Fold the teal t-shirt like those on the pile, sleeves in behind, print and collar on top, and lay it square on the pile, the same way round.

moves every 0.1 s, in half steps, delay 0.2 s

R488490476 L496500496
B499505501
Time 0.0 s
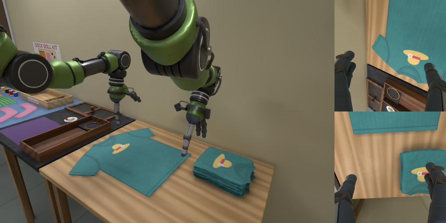C523 R526593406500600501551499586126t500425646i512574647m488574647e499508342 L457588464524588541455548425126t500575645i512426647m488426647e404529377

B498516502
B498531501
B498544501
R476488484 B499553501
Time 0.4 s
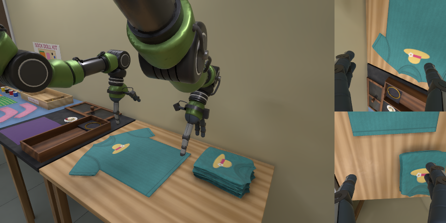C523 R523593407500600502551498586126t500425646i512574647m488574647e497510343 L455588466524588541455548425126t500575645i512426647m488426647e403529379

R478488484 B499556501
R486490476496500500500 B499554498
R494486462 B499546498
R497478456500500502500 B499532499
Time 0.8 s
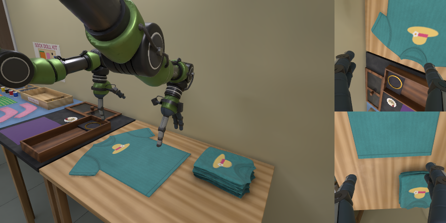C523 R502594422501600501550498586126t500425646i512574647m488574647e479510353 L433590479524588541456547424126t500575645i512426647m488426647e384530389

R498468460502500502500 L506488482 B500515501
R498454472502500500500
R500446482 L512466508
R494452484502500500500 L512462518510500494500
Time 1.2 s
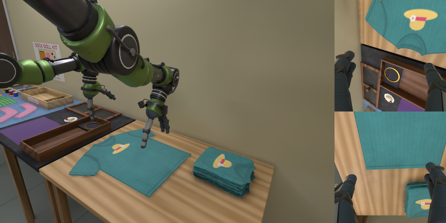C523 R491598422499600497551503586126t500425646i512574647m488574647e466512358 L422592481523590538454544423126t500575645i512426647m488426647e371532393

R482464476 L504466522
L494474520508500494500
hold
L496486508
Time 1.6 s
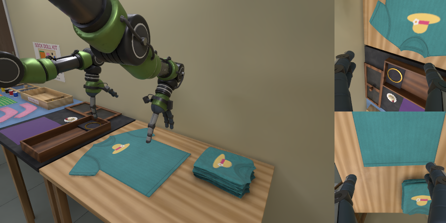C523 R495593425498600498551503586126t500425646i512574647m488574647e469506362 L426589482524588541455547424126t500575645i512426647m488426647e372531393

hold
hold
hold
hold
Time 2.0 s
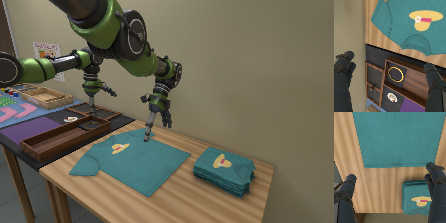C523 R493593425498600497551503586126t500425646i512574647m488574647e468504363 L424589483524588541455548424126t500575645i512426647m488426647e371531394

hold
L498482506
R477480456500502500500t500506500i500494500m500494500 L498486504504502498500t500494500i500506500m500506500
R479484456500506498500t500512500i500488500m500488500 L498486502504506498500t500488500i500512500m500512500
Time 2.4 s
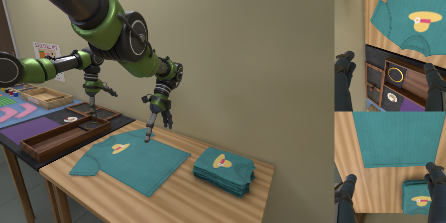C523 R494594425498600497551503586126t500425646i512574647m488574647e468505363 L425589482524588541455547424126t500575645i512426647m488426647e372531393

R482492458502514498500 L498490500502514498500t500488500i500512500m500512500
R494484486512522494500t500511499i500489499m500489499 L498490498502522500500t500489500i500511500m500511500
R506470516526530490500t500511500i500489500m500489500 L496492496500528500500t500489500i500511500m500511500
R508466524532536488500t500511500i500489500m500489500 L494494496500534502500t500489500i500511500m500511500
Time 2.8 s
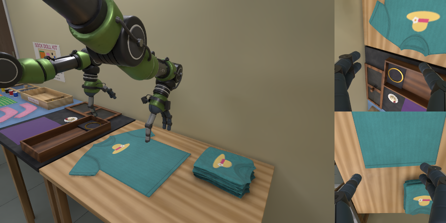C523 R493594424499600497555503584109t500436646i512562647m488562647e468507361 L424590482525588539452547426109t500564646i512438647m488438647e371532393

R498486496528540490500t500512500i500488500m500488500 L494494494498538502500t500489500i500511500m500511500
R498484496528542490500t500501500i500499500m500499500 L494494492500542502500t500490500i500510500m500510500
R504466510528542490500t500509500i500494500m500494500 L494492494500542502500t500496500i500503500m500503500
R508460516524540492500t500504500i500496500m500496500 L494492494502542502500t500500499
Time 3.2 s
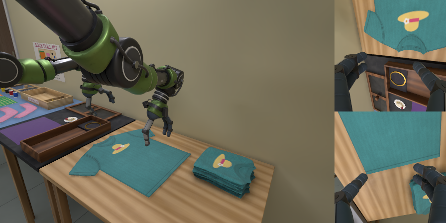C523 R492600422501600502570498572083t500449646i512549647m488549647e467517354 L423592480530590531437543435084t500551646i512450647m488450647e371531394

R508468518520540494500t500504500i500496500m500496500 L494494496502542504500t500498500i500502500m500502500
R508476516516540496500t500503500i500497500m500497500 L496494496502542504500t500488499i500510499m500510499
R506482512512542498500t500513499i500490500m500490500 L496496496502542504500t500497500i500503500m500503500
R504486508510542500500t500501500i500499500m500499500 L496494496502542504500
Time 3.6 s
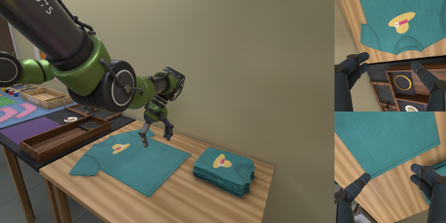C523 R492600420504600507584493554076t500453646i512546647m488546647e464527345 L422593477534592522422540451078t500548645i512453647m488453647e371531394

R502488506510542500500 L494494496502544506500
R502490504510542500500i500503500m500503500 L496494496504544506500
R502490504510542498500 L496492496504542506500
R502490504508542500500 L498492498506542504500
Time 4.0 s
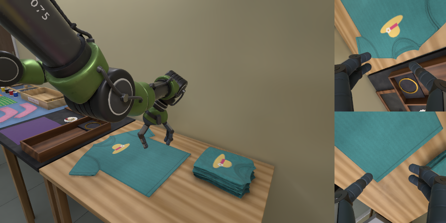C523 R492603418504600506594494533070t500456646i512543647m488543647e464530341 L421595475534593511411536470072t500545645i512456647m488456647e371531394

R500492502508542500500 L498492498506542504500
R500494500508542500500 L498492498506542504500
R500498498506542500500 L496492498506542504500
R500498496506542502500 L496492498506542506500
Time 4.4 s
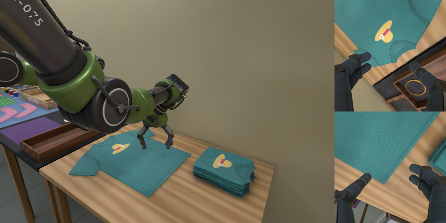C523 R492605417504600506599495510072t500455646i512544647m488544647e463533336 L421597473532595503406532492072t500545645i512456647m488456647e372531394

R498500494504542502500 L496492498506542504500
R498502494504542502500 L498492498508544504500
R496504492504540502500 L498492498508544504500
R496506490502540504500 L498494498508542504500
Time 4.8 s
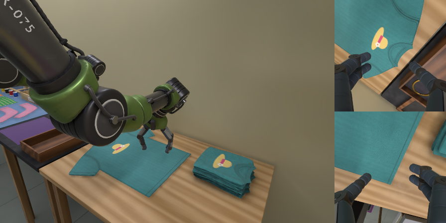C523 R492606416504600506599497486072t500455646i512544647m488544647e462537331 L419599471527596495405528515072t500545645i512456647m488456647e372532393

R494506490502540504500 L496496496508540506500
R494506490502538504500 L496498496508538504500
R494504490502534502500 L498496496506534504500
R496504492502528502500 L498494498506528502500
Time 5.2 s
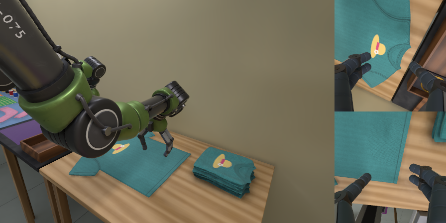C523 R492607415503600506593499464072t500455646i512544647m488544647e460540327 L419601469522597491410524537072t500545645i512456647m488456647e372533391

R496502494500520502500 L498494500506522500500
R496500496500512502500
L498492502504506498500
hold
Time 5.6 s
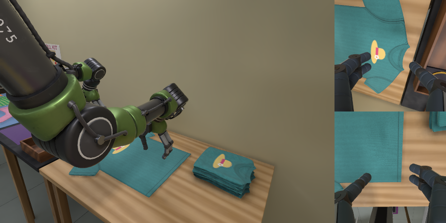C523 R492608414503600506587501450072t500455646i512544647m488544647e458542323 L418602468518598489417521551072t500545645i512456647m488456647e372534389

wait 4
L498490504
R494502496 L496492502
L496494502
hold
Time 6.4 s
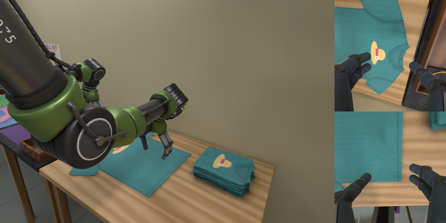C523 R491608414502600506586501449072t500455646i512544647m488544647e458542323 L418602468518598489418521553072t500545645i512456647m488456647e371535388

hold
hold
R496500498500506498500t500501500i500499500m500499500 L498492502502506500500t500498500i500501500m500501500
R496500496500512500500t500510500i500490500m500490500 L498494500504512500500t500490500i500510500m500510500
R496502496500520500500t500512500i500488500m500488500 L496496496504520502500t500488500i500512500m500512500
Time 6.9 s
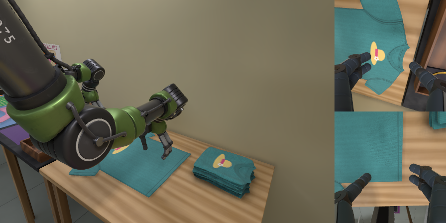C523 R491608413502600506586501449072t500455646i512544647m488544647e458542323 L417603467518598489418521553072t500545645i512456647m488456647e371535388

R496502494500524500500t500511500i500489500m500489500 L496500494506526502500t500489500i500511500m500511500
R496502494500530500500t500506499i500495499m500495499 L494504490504534504500t500493499i500505499m500505499
R496504492498536500500t500503500i500497500m500497500 L494508488506540504500t500497500i500503500m500503500
R496504492498540500500t500508498i500494499m500494499 L494510486506544504500t500493499i500506499m500506499
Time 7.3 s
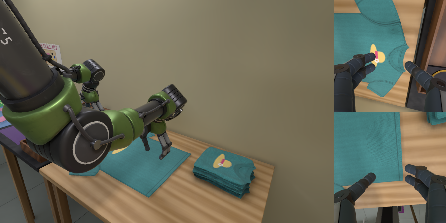C523 R491608413503600505581501442052t500465646i512534647m488534647e457543321 L417603467516598488422519560052t500535645i512466647m488466647e371536386

R496504492498542500500t500501500i500499500m500499500 L492512486506544504500t500487497i500511498m500511498
R496504492500542500500 L490514484504544504500t500501500i500501500m500501500
R496504492500542502500t500497501 L490514486504544506500t500505501i500497501m500497501
R496504492500540502500 L492512486506546504500
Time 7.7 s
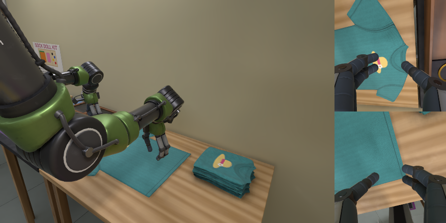C523 R491609412503600503568500426041t500471645i512529646m488529646e455544318 L417605465510599488438516577039t500527644i512472646m488472646e369538383

R496504492500540502500 L492512486508546504500
R496506490500540500500 L492512486508546502500i500499500
R496504492500542500500 L492512484508544502500
R496504492500542500500 L492510486508544500500
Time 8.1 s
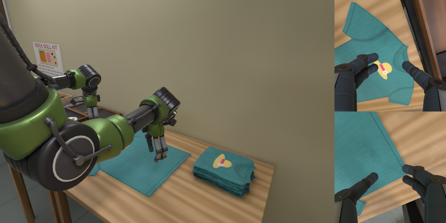C523 R491609411503600502549501413046t500468646i512531646m488531646e453546315 L416607463505599489459512590045t500532645i512469647m488469647e367541379

R496504492500542502500 L492510486506544500500
R498504492500542502500 L492510486506544500500
R498504492500540502500 L492512486508544500500
R496504490500540502500 L492512486508544500500
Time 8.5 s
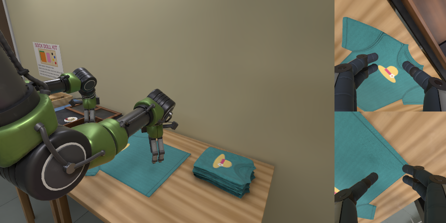C523 R491610410502600501527501404046t500468646i512531646m488531646e450547312 L415608461501600492482508598046t500532645i512469647m488469647e364544374

R496504492500540502500 L490512486508544500500
R496504492500538502500 L490510486506542500500
R496504494500534500500 L492510488506536498500
R496504494500528500500 L492508490506530498500
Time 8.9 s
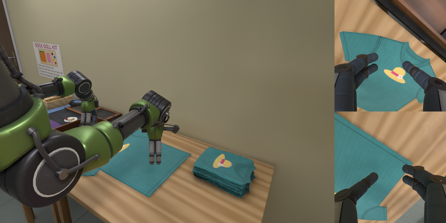C523 R491611409501600501505501400046t500468646i512531646m488531646e449548310 L414610459499600496507504600046t500532645i512469647m488469647e360546369

R496502494500520500500 L494506492504522498500
R496502496500514500500 L494504494502514498500
hold
hold
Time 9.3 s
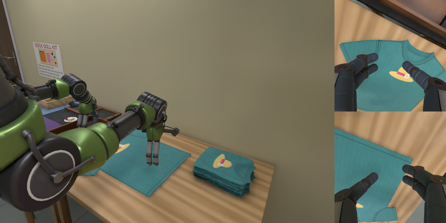C523 R491611408500600500488501401046t500468646i512531646m488531646e448548308 L413611458499600499525501597046t500532645i512469647m488469647e357547366

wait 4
L498500498
hold
hold
R496504498 L496504500
R496516498e522504538 L496516498e526502536
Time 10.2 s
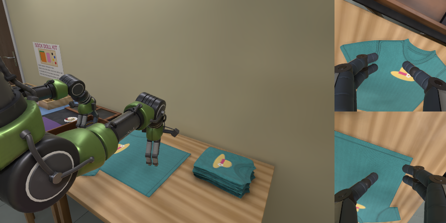C523 R491611408500600500484501401046t500468646i512531646m488531646e447548308 L413611457500600499528501596046t500532645i512469647m488469647e357548365

R496532498e522522538 L496534498e526520536
R496552498e522538540 L496554498e526536536
R496566500e522544540 L496568498e526542538
R498568500e522544540 L496568500e526542538
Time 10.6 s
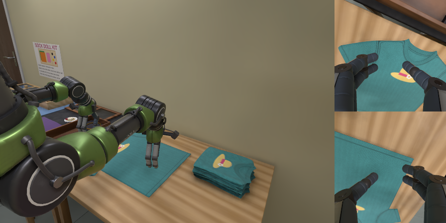C523 R491614407500600500484500401046t500468646i512531646m488531646e447550308 L413614457500600499528501596046t500532645i512469647m488469647e357549365

R496564498e522544538 L496564500e526542536
R496556498e520544536 L496556498e526542536
R496554498e520544536 L496556498e524542534
R496552498e520544536 L496552498e524542534
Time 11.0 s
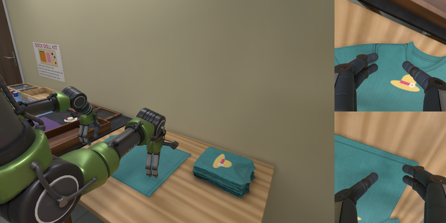C523 R491625408500600500484500401046t500468646i512531646m488531646e448559309 L413625458500600499528501596046t500532645i512469647m488469647e357558366

R496542498e520544536 L498544498e524542534
R496526498e520528536 Le524526534
L498512498
R496504498
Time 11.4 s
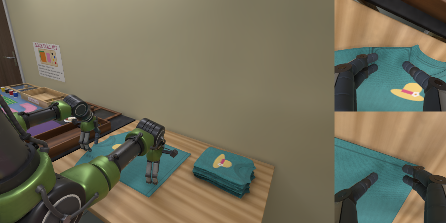C523 R491633408500600501484501401046t500468646i512531646m488531646e448568309 L413633457500600499528501596046t500532645i512469647m488469647e357567366

hold
hold
hold
hold
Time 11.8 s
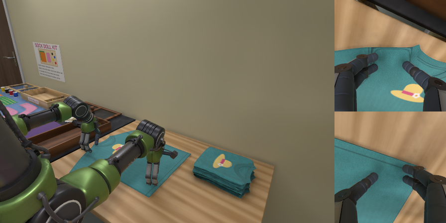C523 R491633407500600500484501401046t500468646i512531646m488531646e448571308 L413633457500600499528501596046t500532645i512469647m488469647e357570365

L496504500
R496504498 L496506498
R496506498 L496508498
L496510498
L496510498
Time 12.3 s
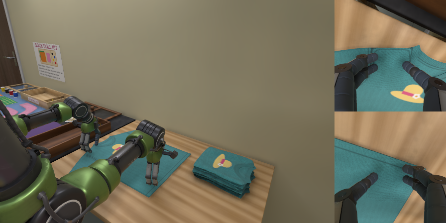C523 R491634408500600501484501401046t500468646i512531646m488531646e448571308 L413634457500600499528501596046t500532645i512469647m488469647e357570366

R498504500 L496510498
L496510498
R496504498 L496510498
R496504498 L498510498
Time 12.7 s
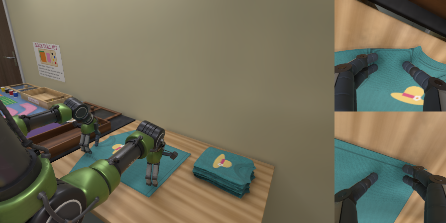C523 R491634408500600500484501401046t500468646i512531646m488531646e448571309 L413635457500600499528501596046t500532645i512469647m488469647e357570366

R496506498 L498510500
L498510498
L496510498
R496504498 L496510498
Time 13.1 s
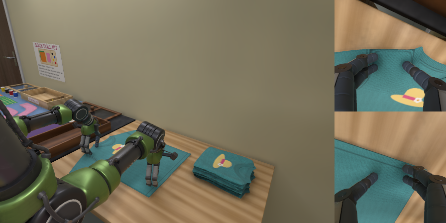C523 R491635408500600500484500401046t500468646i512531646m488531646e448571309 L413637457500600499528501596046t500532645i512469647m488469647e357570366

R496506498 L496510498
R496508498
R496510500 L496508498
hold
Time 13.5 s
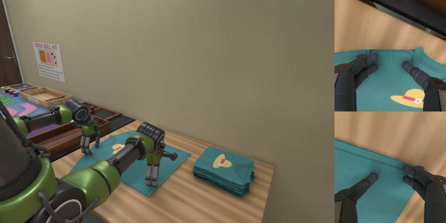C523 R491636407500600501484501401046t500468646i512531646m488531646e448571309 L413637457500600500528500596046t500532645i512469647m488469647e357570366

hold
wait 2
R498504498
R498506498 Lt500501501m500500499
R498508498
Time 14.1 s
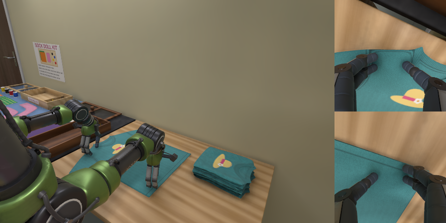C523 R491637408500600501484501401046t500468646i512531646m488531646e448571309 L413637458500600499528501596046t500532645i512469647m488469647e358570366

R496508498 Lt500502501m500501500
L496506496
hold
L496508498t500502500
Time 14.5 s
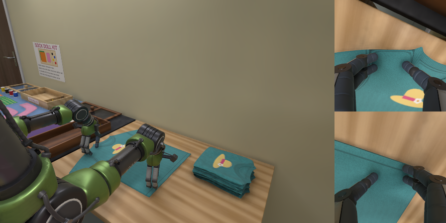C523 R491637408500600501484501401046t500468646i512531646m488531646e448570309 L413637458500600500528500596046t500531646i512469647m488469646e358570366

Li500499500
Rt500499500i500501501
Rm500501501 Lt500502500
Lm500499500
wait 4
Lm500500501
hold
Rt500505500i500495500m500495500 Lt500496500i500505500m500505500
R496506498
Rt500505500 Lt500495500m500505500
Rt500505500i500495500m500495500 Lt500495500i500505500m500505500
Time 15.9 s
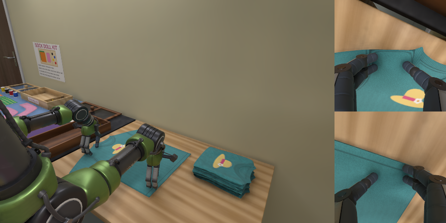C523 R491637408500600500484500401045t500468645i512531647m488531647e448570309 L413637458500600500528500596046t500532645i512469647m488469647e358570366

Rt500505500i500495500m500495500 Li500505500m500505500
Rt500505500i500495500m500495500 Lt500496500m500505500
Rt500505500i500495500m500495500 Lt500496500i500505500m500505500
Rt500505500i500496500m500495500 Lt500496500i500505500m500505500
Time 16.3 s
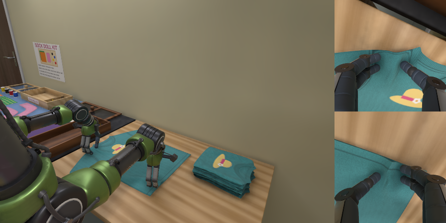C523 R491637408500600500484500401035t500474646i512526646m488526647e448570309 L413637458500600500528500596035t500527645i512475646m488474646e358570366

Rt500505500i500496500m500495500 Lt500496500m500505500
Rt500505500i500496500m500495500 L496510496t500496500i500505500m500505500
R496508498t500505500i500496500m500495500 Lt500496500i500504500m500504500
Rt500505500i500496500m500496500 L494508496t500496500i500504500m500504500
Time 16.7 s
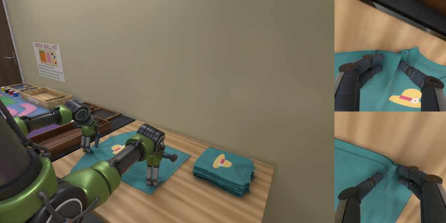C523 R491637408500600501484501401025t500479646i512521646m488520646e448571309 L413637458500600500528500596027t500523645i512480646m488479646e358570366

Rt500505500i500496500m500496500 Lt500496500i500504500m500504500
Rt500505500i500496501m500496501 Lt500496500i500504500m500504500
R496506496t500505500i500496501m500496501 Lt500496500i500504500m500504500
Rt500505500i500496500m500495500 Lt500496500i500504500m500504500
